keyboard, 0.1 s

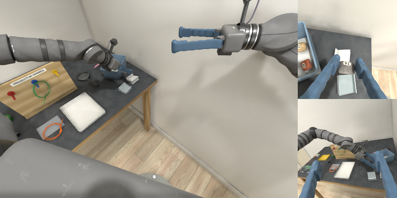R 94 203 390, -95 17 28, 31 17 94, 124. L -132 493 590, 43 77 47, 74 0 -68, 36. Camera 619, 0 80 61, 100 0 0

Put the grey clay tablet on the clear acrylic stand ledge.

L> a1 f1 s3 e4 x5
